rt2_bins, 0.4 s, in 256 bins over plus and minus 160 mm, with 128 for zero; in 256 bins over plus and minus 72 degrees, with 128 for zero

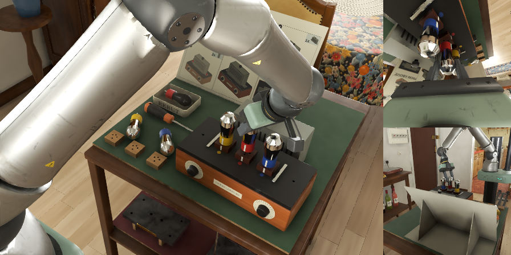R 567 -174 195, 26 45 -86, -86 52 1, 39. Camera -85 -407 794, 64 38 -67, 54 -84 3

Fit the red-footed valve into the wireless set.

0 129 128 123 128 128 128 188
